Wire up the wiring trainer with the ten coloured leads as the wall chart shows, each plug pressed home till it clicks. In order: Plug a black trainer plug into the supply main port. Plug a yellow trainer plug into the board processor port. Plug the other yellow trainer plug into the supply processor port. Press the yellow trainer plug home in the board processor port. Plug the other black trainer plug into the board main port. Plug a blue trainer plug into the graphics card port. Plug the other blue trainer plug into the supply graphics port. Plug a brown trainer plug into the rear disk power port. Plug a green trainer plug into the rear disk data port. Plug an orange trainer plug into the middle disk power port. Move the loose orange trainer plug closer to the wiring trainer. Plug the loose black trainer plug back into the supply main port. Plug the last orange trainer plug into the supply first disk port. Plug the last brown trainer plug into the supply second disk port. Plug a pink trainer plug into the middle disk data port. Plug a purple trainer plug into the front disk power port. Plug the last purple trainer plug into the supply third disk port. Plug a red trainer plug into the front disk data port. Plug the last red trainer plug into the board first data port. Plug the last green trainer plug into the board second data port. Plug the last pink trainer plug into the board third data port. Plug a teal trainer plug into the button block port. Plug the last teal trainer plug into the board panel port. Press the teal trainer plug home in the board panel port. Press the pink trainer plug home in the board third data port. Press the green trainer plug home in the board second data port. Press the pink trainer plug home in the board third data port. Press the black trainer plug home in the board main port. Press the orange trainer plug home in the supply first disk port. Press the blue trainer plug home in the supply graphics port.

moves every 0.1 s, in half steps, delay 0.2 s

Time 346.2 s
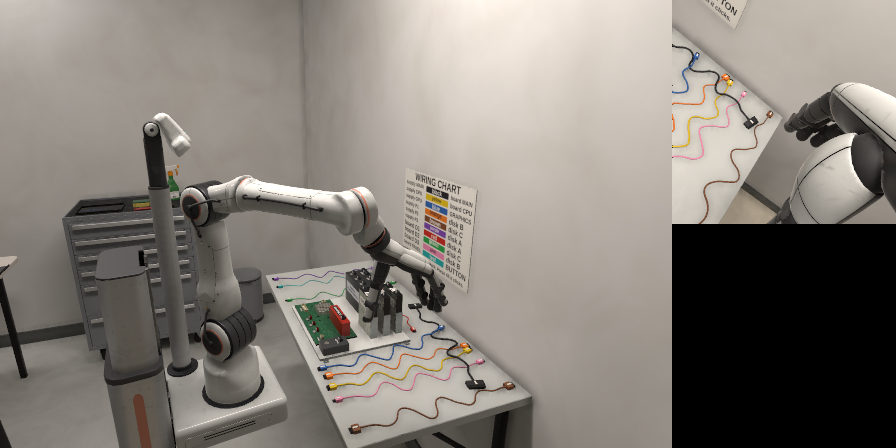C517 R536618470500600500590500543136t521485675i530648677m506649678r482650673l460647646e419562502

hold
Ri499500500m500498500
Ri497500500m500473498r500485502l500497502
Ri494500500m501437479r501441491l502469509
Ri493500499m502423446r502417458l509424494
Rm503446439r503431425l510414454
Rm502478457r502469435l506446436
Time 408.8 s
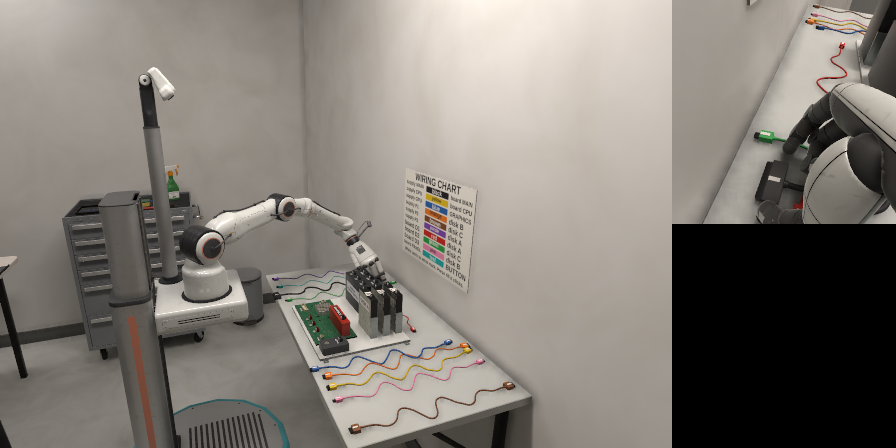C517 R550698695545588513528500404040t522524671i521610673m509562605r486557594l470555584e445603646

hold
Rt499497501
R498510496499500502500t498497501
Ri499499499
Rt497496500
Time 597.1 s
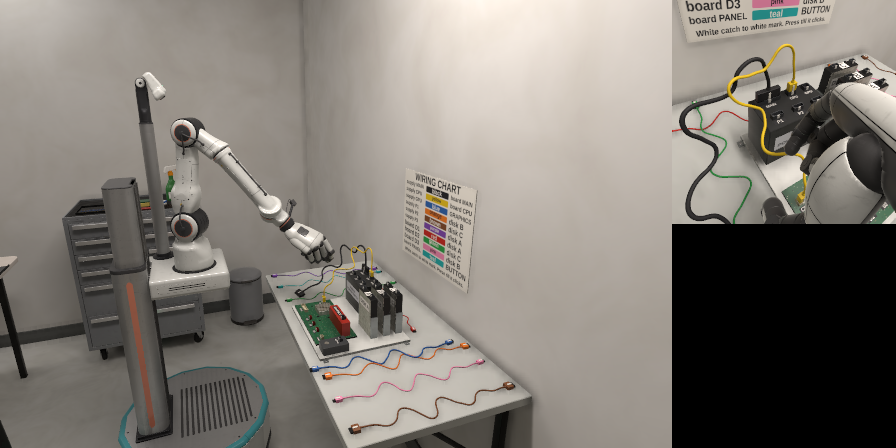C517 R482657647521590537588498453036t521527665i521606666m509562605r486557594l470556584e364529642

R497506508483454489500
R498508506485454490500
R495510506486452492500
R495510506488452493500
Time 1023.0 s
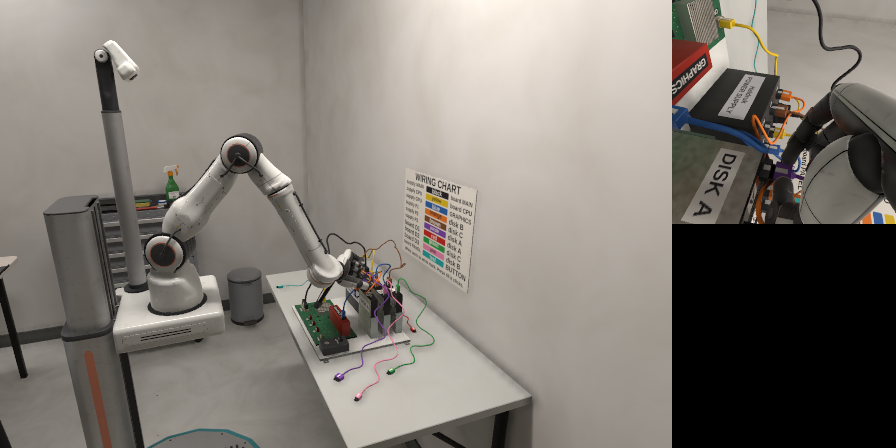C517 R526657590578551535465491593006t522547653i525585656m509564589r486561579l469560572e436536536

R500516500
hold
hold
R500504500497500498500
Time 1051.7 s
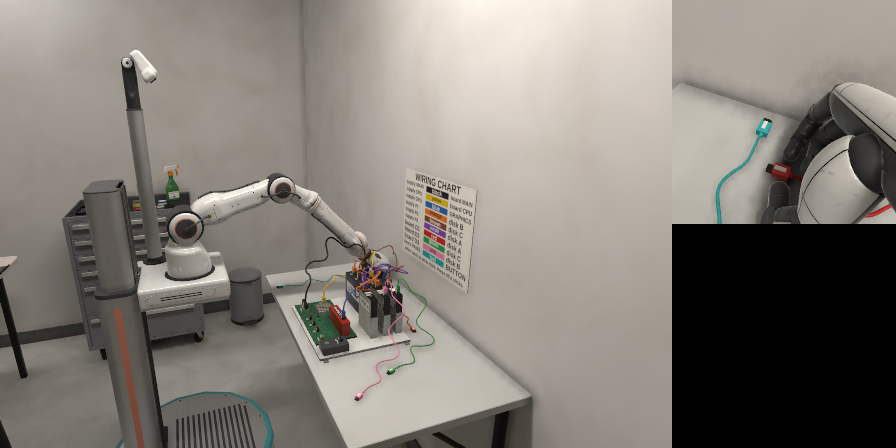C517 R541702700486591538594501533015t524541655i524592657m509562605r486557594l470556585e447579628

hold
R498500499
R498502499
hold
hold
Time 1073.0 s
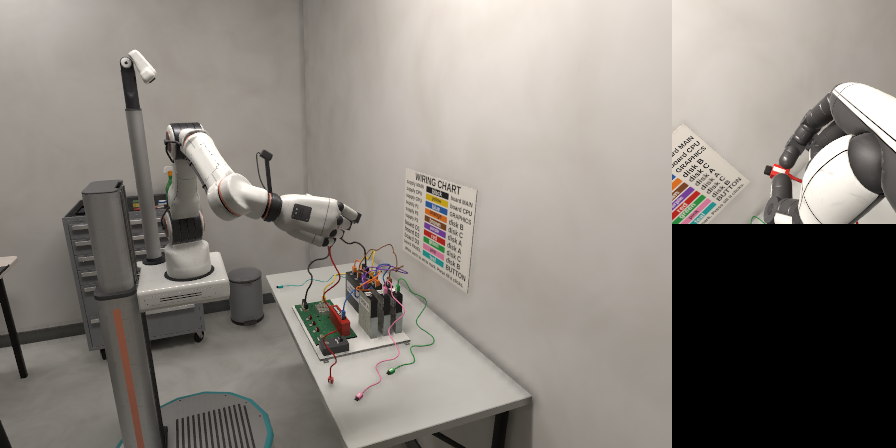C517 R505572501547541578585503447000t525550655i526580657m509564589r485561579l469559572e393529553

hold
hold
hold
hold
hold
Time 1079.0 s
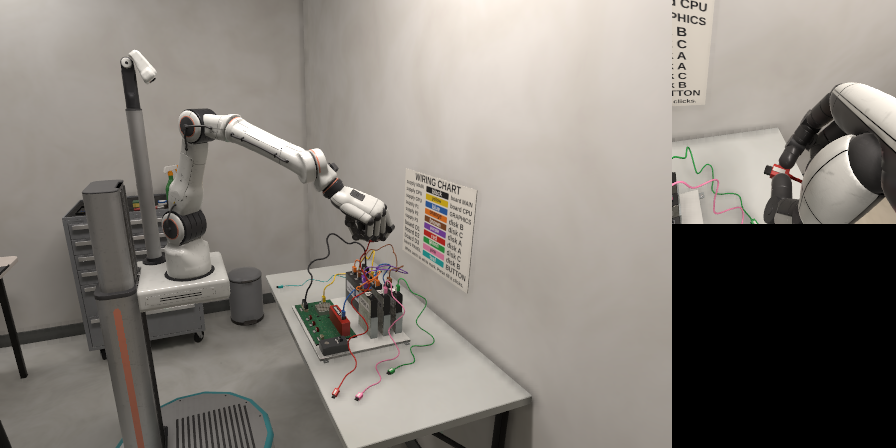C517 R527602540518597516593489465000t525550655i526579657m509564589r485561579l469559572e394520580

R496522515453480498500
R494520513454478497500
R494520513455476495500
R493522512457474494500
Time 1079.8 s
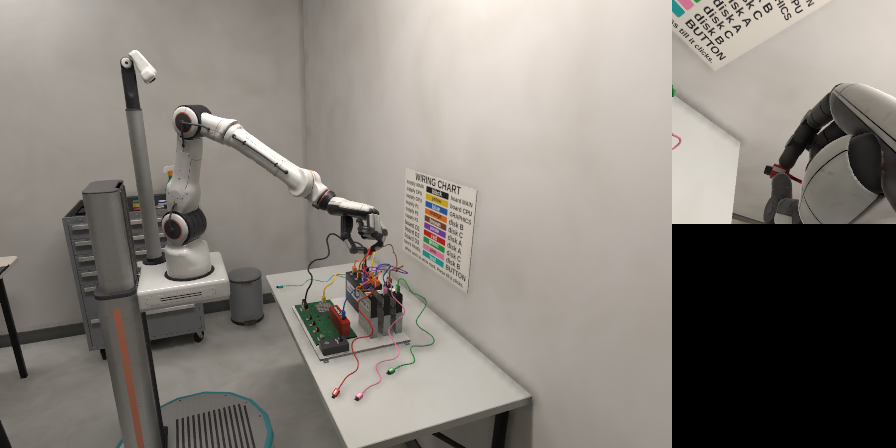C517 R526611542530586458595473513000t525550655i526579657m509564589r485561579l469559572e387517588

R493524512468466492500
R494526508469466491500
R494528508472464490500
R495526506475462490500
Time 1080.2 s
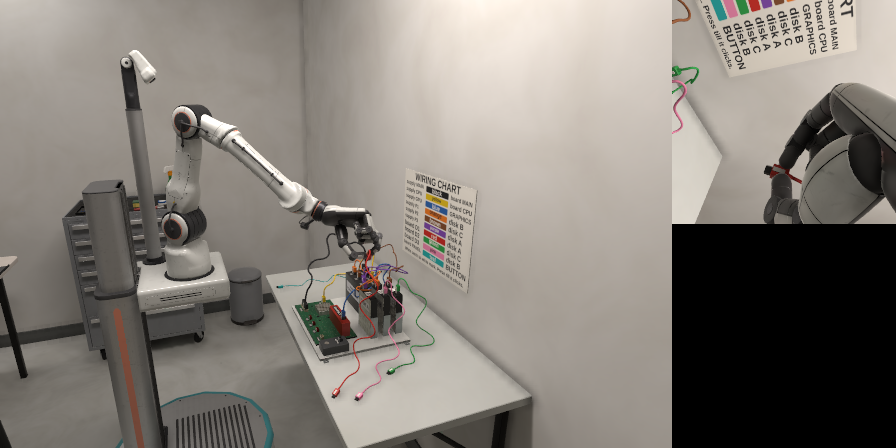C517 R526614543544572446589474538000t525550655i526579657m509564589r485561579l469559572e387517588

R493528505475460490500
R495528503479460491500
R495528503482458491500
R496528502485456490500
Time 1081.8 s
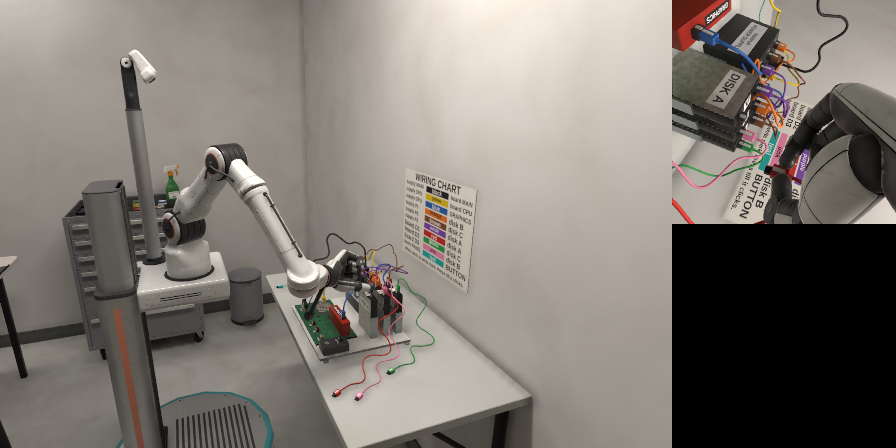C517 R529643554592532522477499597000t525550655i526579657m509564589r485561579l469559572e420544553

R510532561502492504500
R498506557502492504500
R492494545502494501500t502519491i504482490
R491494534502496501500
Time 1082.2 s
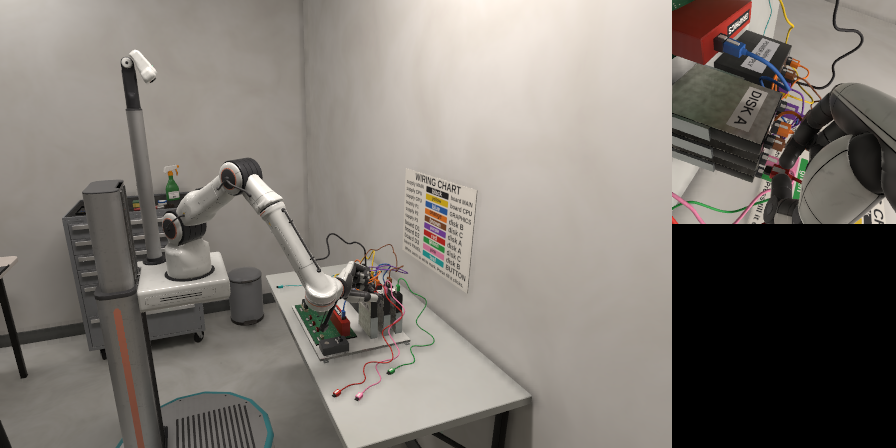C517 R534655565589534531468496595000t525550655i526579657m509564589r485561579l469559572e430554553

R491494521
R493496515502498501500
R494498511
R497498508500498500500
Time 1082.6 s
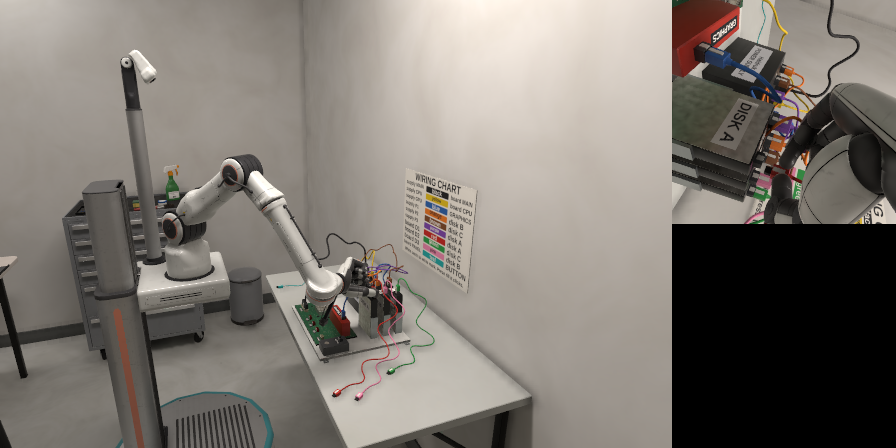C517 R532654572587535534466495594000t525550655i526579657m509564589r485561579l469559572e430552556

hold
hold
hold
R496498502
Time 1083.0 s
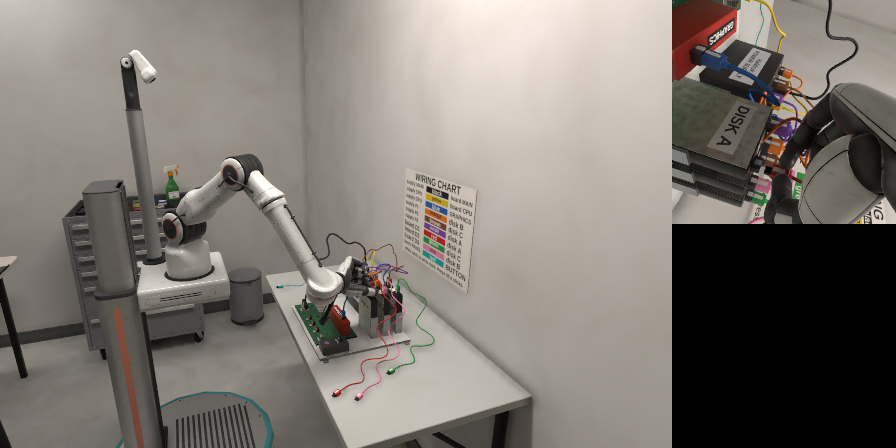C517 R532654574587535535465494593000t525550655i526579657m509564589r485561579l469559572e430552556

R498500503
R498500503498498499500
R498502503
hold
R496502502498500499500
R497502500
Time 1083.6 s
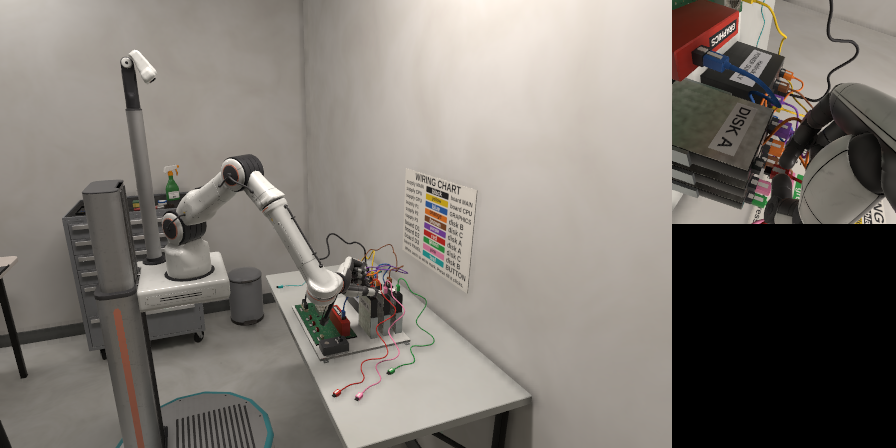C517 R532655574586535536464495593000t525550655i526579657m509564589r485561579l469559572e430553556

R499504502
R499504502
R499504502
R499504502
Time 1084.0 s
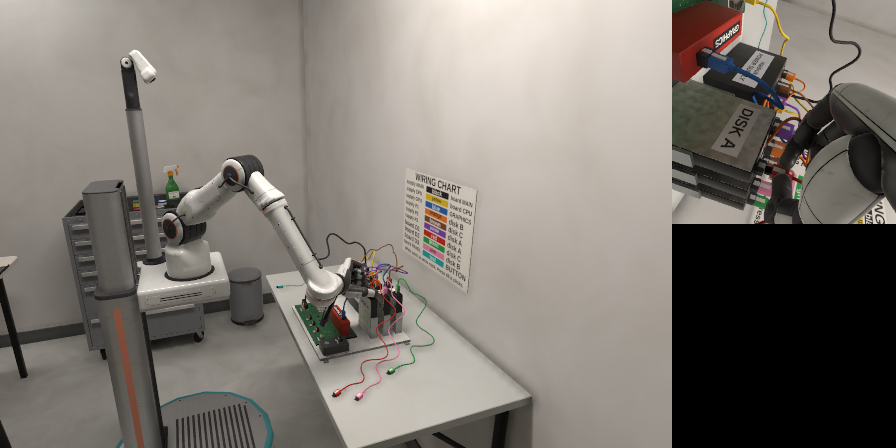C517 R531655574587535536463496593000t524550655i526579657m509564589r485561579l469559572e431553556

hold
hold
R499504502503500502500
R500506500505500507500
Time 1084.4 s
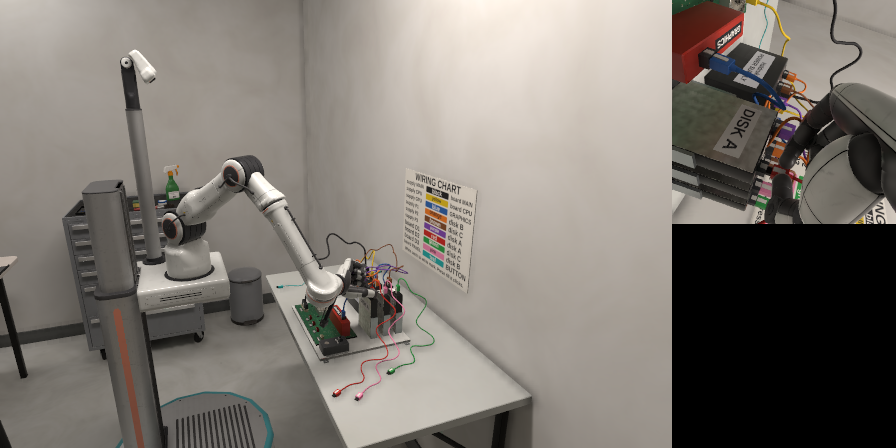C517 R531656574587535536463496593000t524550655i526580657m509564589r485561579l469559572e431553556

R500510500505500507500
R500514500505500504500
R500516500505500504500
R502516501505500504500
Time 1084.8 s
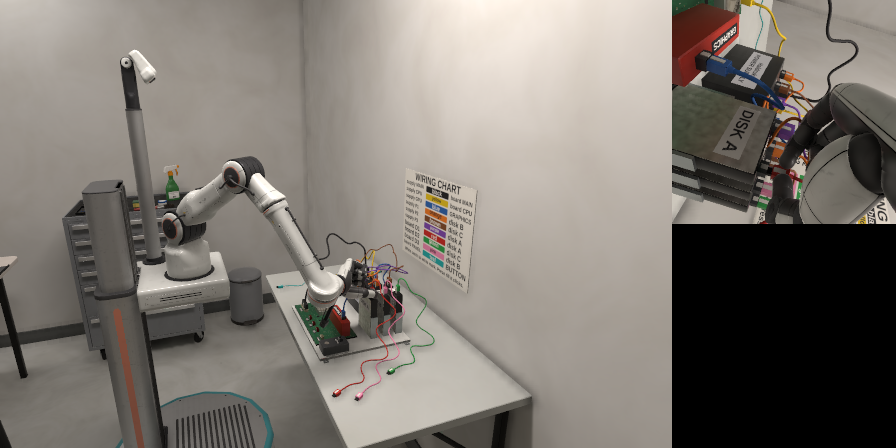C517 R531656574585537537463492593000t523551655i526580657m509564589r485561579l469559572e431554556

R502516501
hold
R499510502
hold
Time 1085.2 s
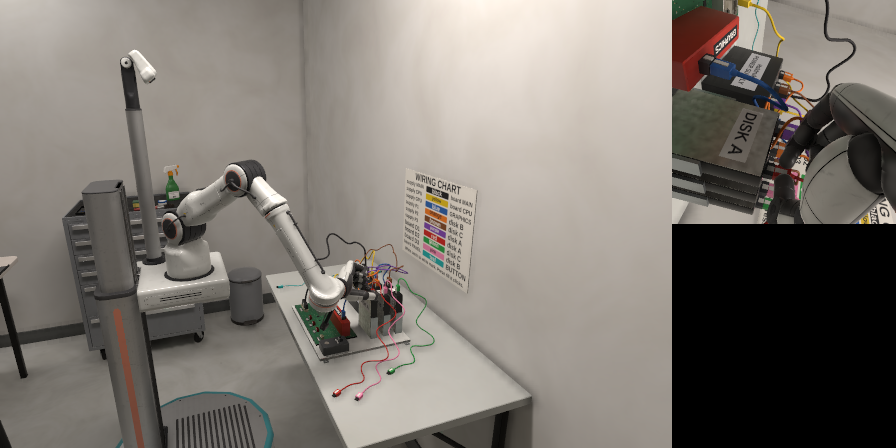C517 R532658574585537538463489592000t522551654i526580658m509564589r485561579l469559572e432556555

R500506503498500499500
R499502504495500496500
hold
hold
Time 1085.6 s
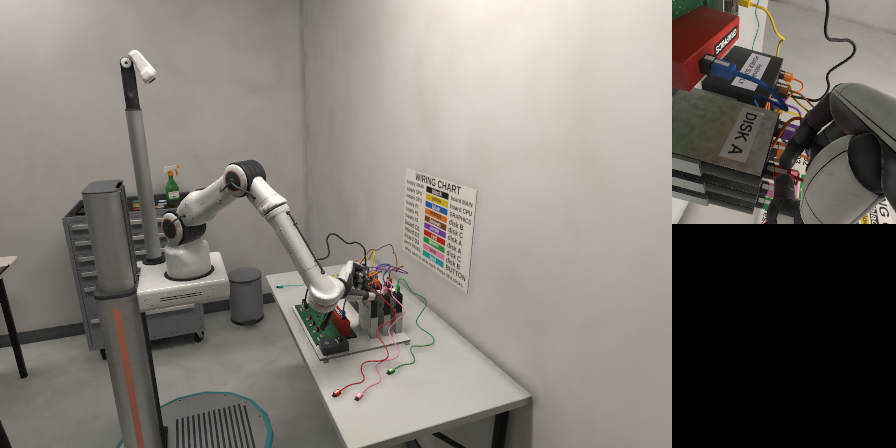C517 R532658574585537538463489592000t522551654i526580658m509564589r485561579l469559572e432556555

R499500502
R497498500t503513494i502487492m500499503r500499502l501499502
Rt502503498i500498497m499499508r500498505l501499505
Rt502497500i500506499m499498514r501497511l501497510
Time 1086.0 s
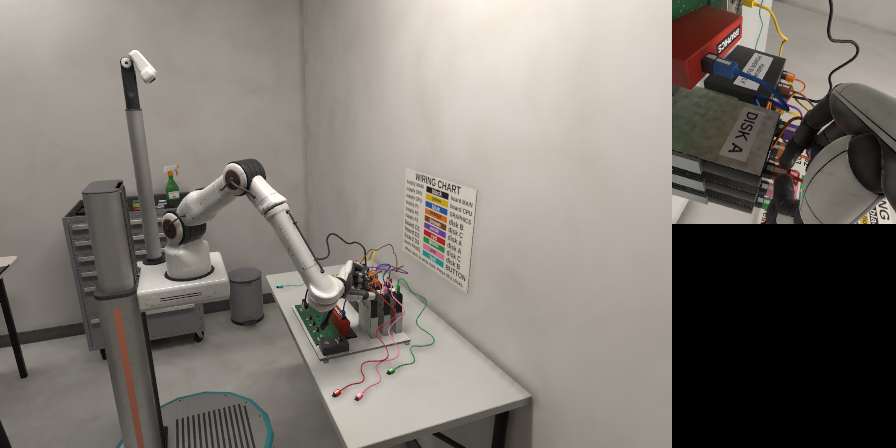C517 R532658574585537537463491593000t523551655i526580658m509564589r485561579l469559572e432556555

R494496501t501495500i499507499r500498507
R490492500t501495501i499507500m500500507
R484484498i499503500m500500503r500500503l500500503
R477478494t501500500m500500502
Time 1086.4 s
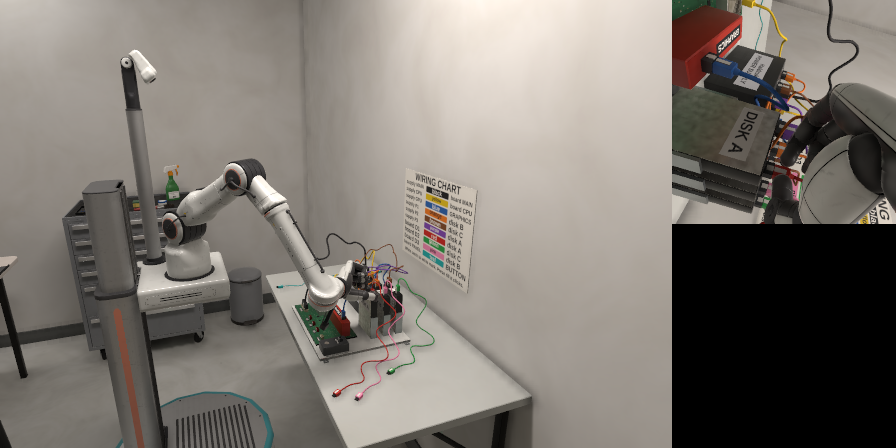C517 R531658574585537537463491593004t524548654i525585656m509561602r486557589l470556582e432555555

R469472491t500501500i500499500r500500503
R467470489r500500502
R478480493
hold
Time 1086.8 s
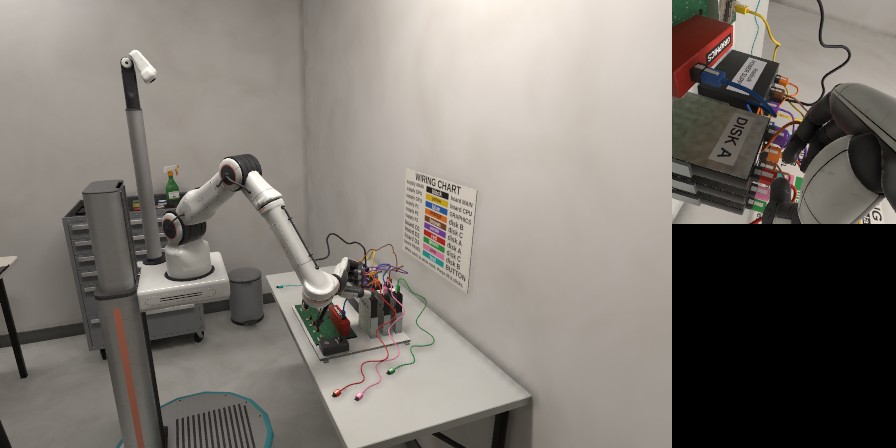C517 R527654573585537537463492593008t525546655i525588657m509561605r486557592l469556584e428551555

hold
hold
hold
R486492504496498505500t500497500i500503500
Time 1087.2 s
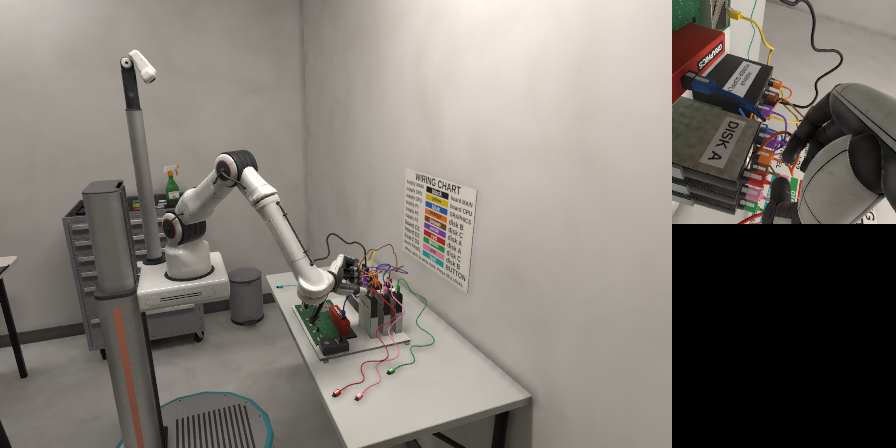C517 R524651571585537537463492593007t524546655i525588657m509561605r486557593l469556585e426549555

R473488509491498511500t500495500i499505500
R460488522486496517500
R450494537484492523500
R442498554479490529500
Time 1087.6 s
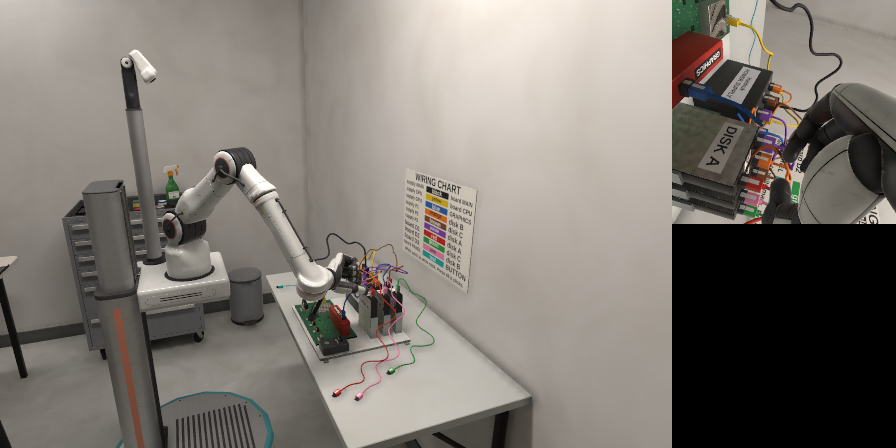C517 R523651572584540537463492592009t524545655i525589657m509561605r486557593l469556585e424546557

R436502564477490533500
R436504571477492533500
R436506571478492531500
R436508571478490531500
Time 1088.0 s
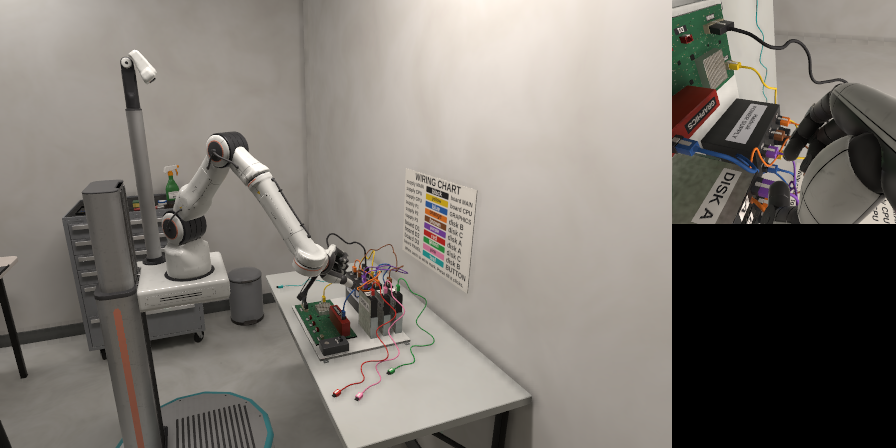C517 R509652582571561534458499591014t524541655i524593657m509561605r486557593l469556585e417535567

R437510573479490532500
R439510574479490532500
R440512572481490531500
R444510568480490528500
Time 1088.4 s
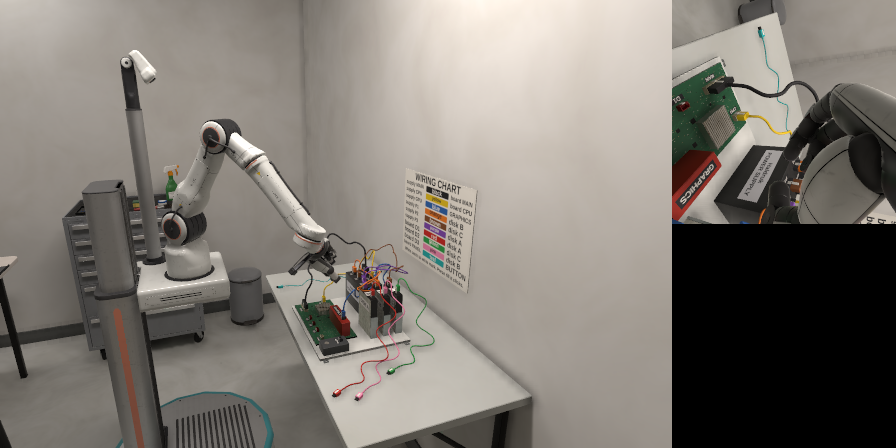C517 R495655597554581525453504588014t524541655i524593657m509561605r486557593l469556585e410527579

R450510560483492525500
R459508549488494521500
R466508539492496517500
R476506527493496512500
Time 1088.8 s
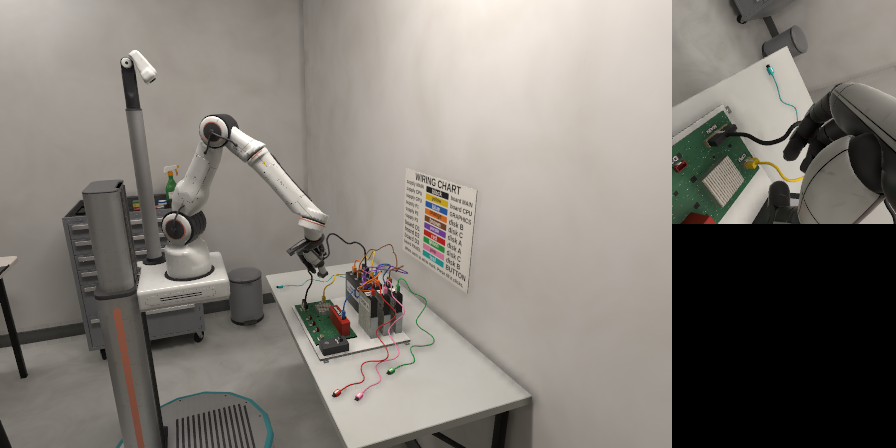C517 R483658610537592515447507584015t524541655i524593657m509561605r486557593l469556585e407524588

R484502518495496509500
R491500508
hold
hold
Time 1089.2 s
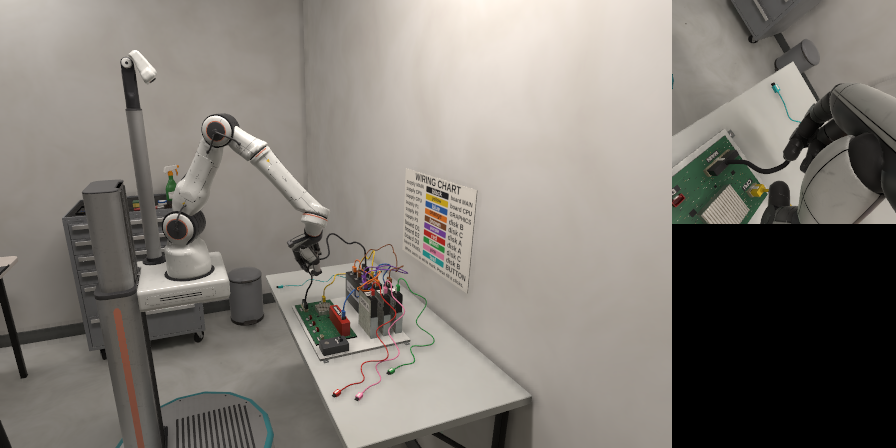C517 R476660617525596509443507582015t524541655i524593657m509561605r486557593l469556585e408524592

hold
hold
hold
R498500499
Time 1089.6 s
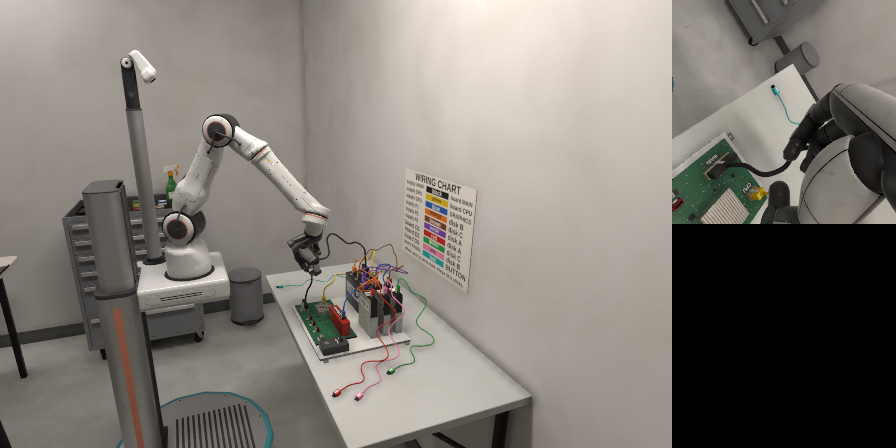C517 R475660618524597509443507582015t524541655i524593657m509561605r486557593l469556585e408524592

hold
hold
R498498499
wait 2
B500497500
B501491500
B501483500
B502477500
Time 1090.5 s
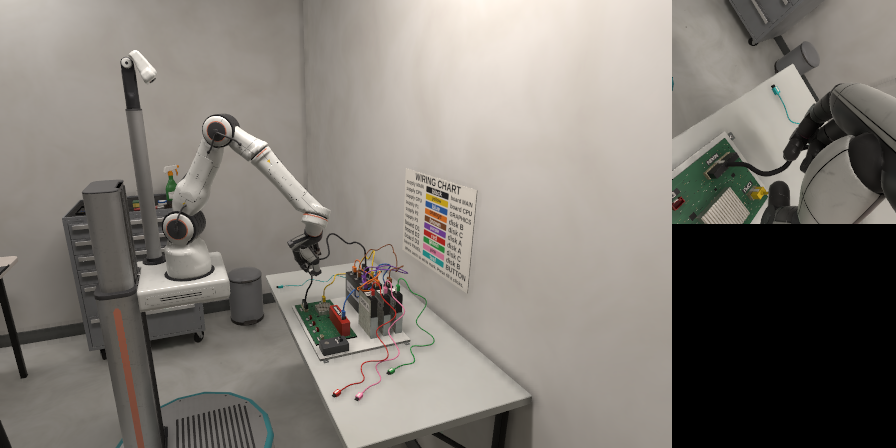C517 R475660617524597509443507582015t524541655i524593657m509561605r486557593l469556585e408524591

B502471500
B502465499
B502458499
B503453500
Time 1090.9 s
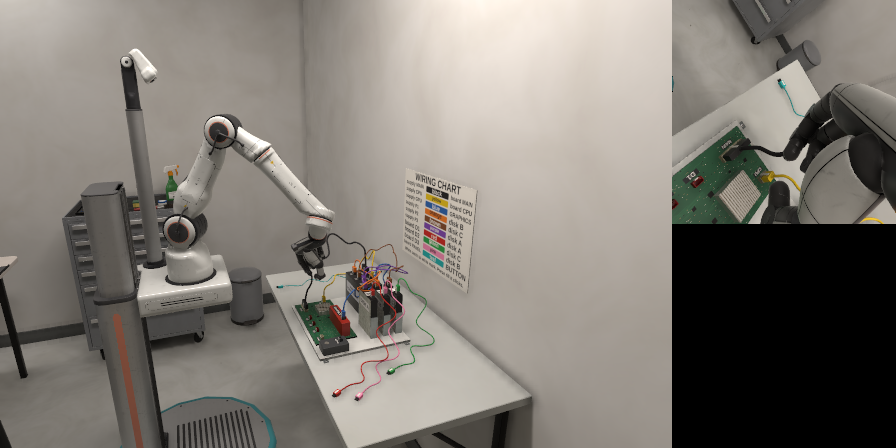C517 R479660609524597509443507582015t524541655i524593657m509561605r486557593l469556585e412524583

B504448500
B504445499
B504440499
B505436499
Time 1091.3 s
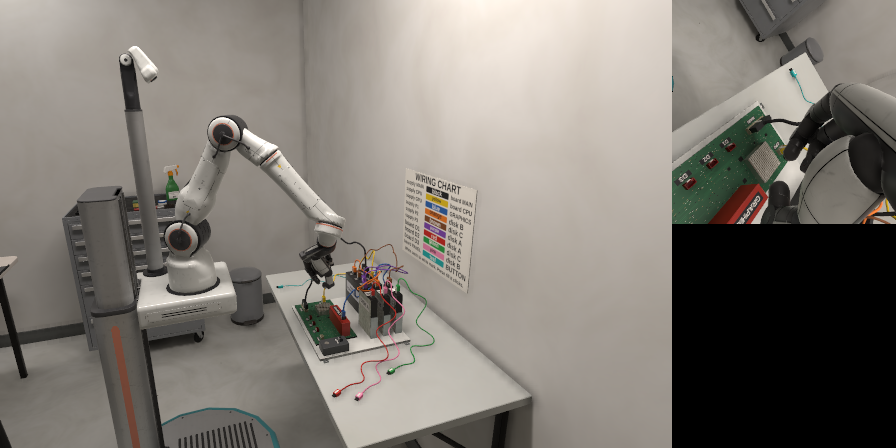C517 R489660588525597509443507582015t524541655i524593657m509561605r486557593l469556585e420524565

B505433499
B505432499
B505429499
B505428499
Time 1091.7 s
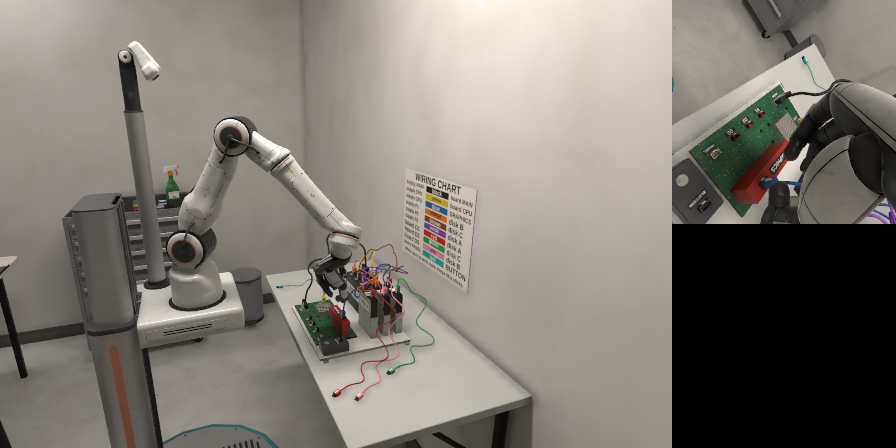C517 R501660561524597509443507582015t524541655i524593657m509561605r486557593l469556585e432524540

B505427500
B505428500
B505427499
B505428499
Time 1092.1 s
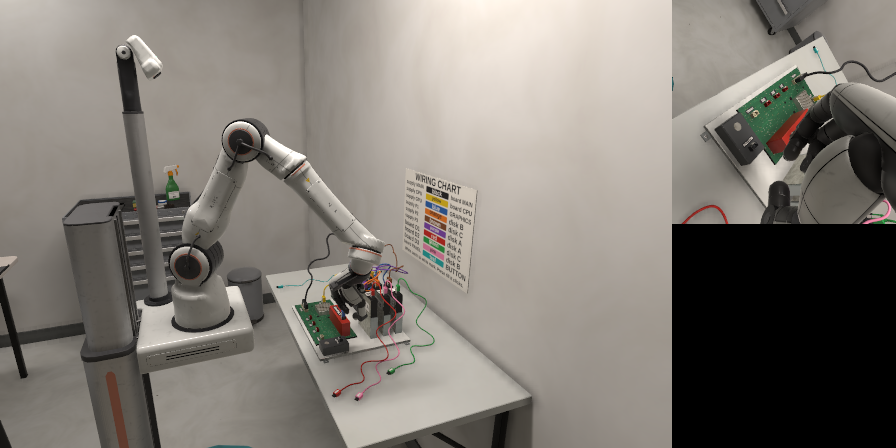C517 R513660533524597509443507582015t524541655i524593657m509561605r486557593l469556585e444524511

B505431499
B504432499
B504436499
B504441499
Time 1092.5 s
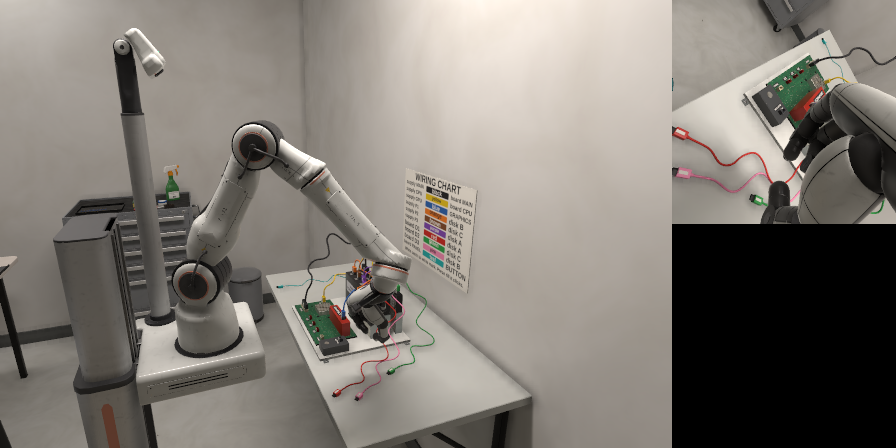C517 R526660504524597509444507582015t524541655i524593657m509561605r486557593l469556585e457524483

B504443499
B504448500
B504453500
B503460499
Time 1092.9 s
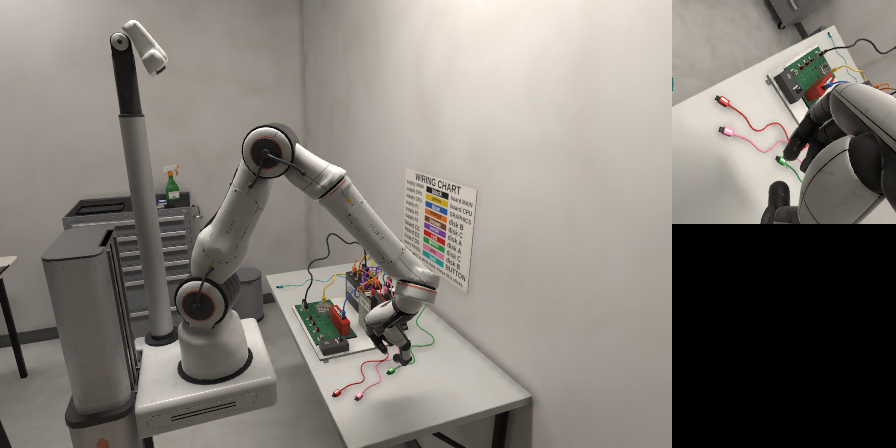C517 R537660480524597509444507582015t524541655i524593657m509561605r486557593l469556585e468524458

B502465499
B502471500
B502477500
B501483500
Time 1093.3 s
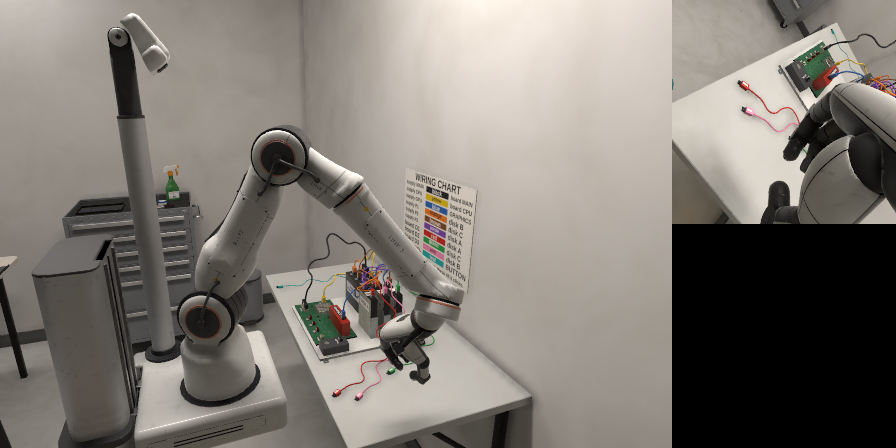C517 R543660466524597509444506583015t524541655i524593657m509561605r486557593l469556585e475524441

B500491500
hold
hold
hold
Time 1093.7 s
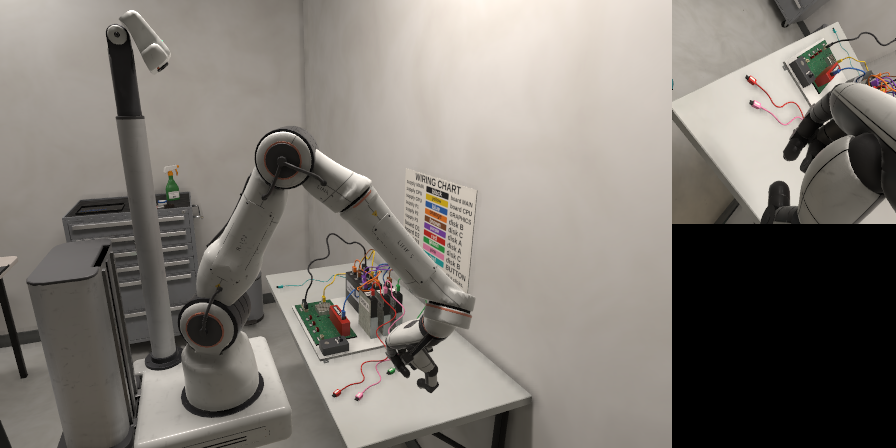C517 R546660459524597509444506583015t524541655i524593657m509561605r486557593l469556585e478524434

hold
hold
R498506499e500506500
R498520499e500522500
R498536499e500536500
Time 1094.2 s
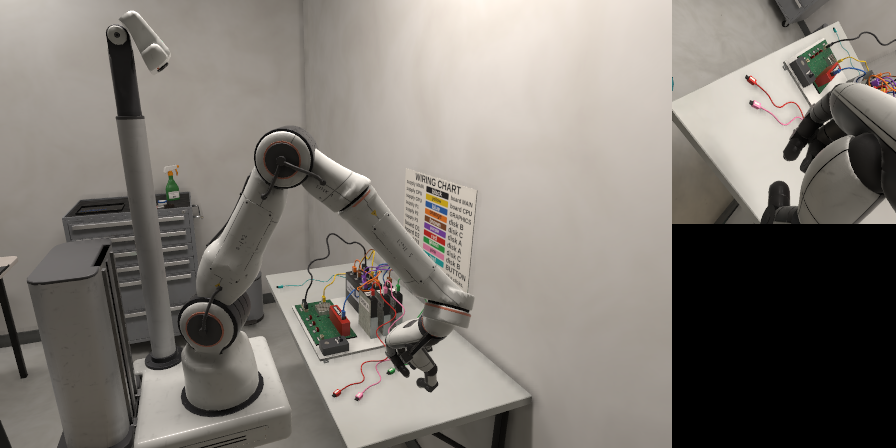C517 R546660459525597509444507582015t524541655i524593657m509561605r486557593l469556585e478524434

R499546502e503544500
R499548502e504544501
R498542499e501542498
R498528499e493536499
